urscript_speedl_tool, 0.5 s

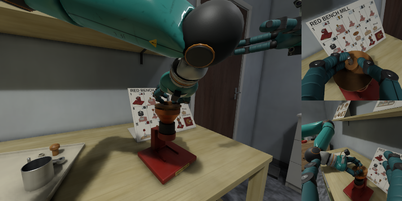R 228 -112 268, -98 7 20, 19 -6 98, 126, tips 0 -75 146, 12 74 147, -12 74 147. L 63 44 348, -3 45 89, 96 28 -10, 19, tips 0 20 145, 12 -12 145, -12 -20 147. Base. Camera 273, 0 14 99, 100 0 0

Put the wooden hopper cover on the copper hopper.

speedl(in_tool([0.000, 0.000, 0.000, 0.00, 0.00, 0.00]), a=5) # right
rq_move(0) # right
set_thumb([0.000, 0.000, 0.000]) # right
set_index([0.000, 0.000, 0.000]) # right
set_middle([0.000, 0.000, 0.000]) # right
speedl(in_tool([-0.005, 0.002, 0.004, 0.00, 0.00, 0.00]), a=5) # left
rq_move(246) # left
set_thumb([0.000, 0.000, 0.000]) # left
set_index([0.000, 0.000, 0.000]) # left
set_middle([0.000, 0.000, 0.000]) # left
set_base([0.000, 0.000, 0.000])
